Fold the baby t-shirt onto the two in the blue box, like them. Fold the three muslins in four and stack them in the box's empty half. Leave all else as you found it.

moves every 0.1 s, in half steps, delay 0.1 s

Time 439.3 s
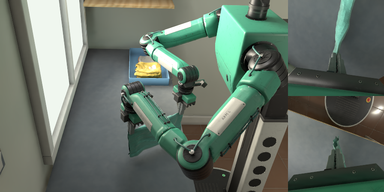C534 R551708527496600507553509416002e516657607 L494708490496600507554508416002e547664410

hold
hold
R501500503 L501500503
R495508511 L495506511
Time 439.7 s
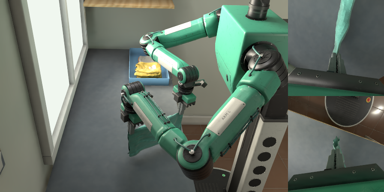C534 R551708527496600508553509416002e516657607 L494708490496600507554508416002e547664410

R490516524497500501500 L489514521497502501500
R484522534 L482520532496502500500
R479526541496500498500 L477524540
R474528546 L473524543498500499500
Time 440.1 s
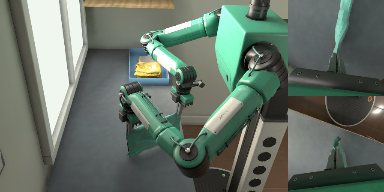C534 R549711531496600507553508416002e518658614 L491711494496600506553507415002e545666414

R474526546498500499500 L475524544498500499500
R475526544498500499500 L475526544498500499500
R476526542496500498500 L476528542496500500500
R476530542496500498500 L477528540496500498500
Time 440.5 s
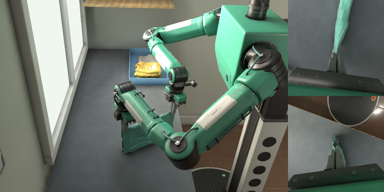C534 R543717540497600505553506416002e521657627 L485717503498600505553505415002e539668424

R477532540494500498500 L479530541496500498500
R478532538494500498500 L477532540494500498500
R479534539494500498500 L478532538494500498500
R480536537494500498500e523492544 L480534537494500498500
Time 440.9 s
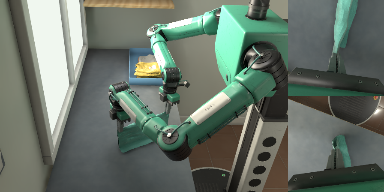C534 R537724549499600501553502415002e527657639 L480725512500600501553501415002e534670436

R479536535493500497500 L481536535494500498500
R479534535493500495500 L480534533493500497500
R481536535493500495500 L480536533493500497500
R479536535493500497500 L481536535493500497500
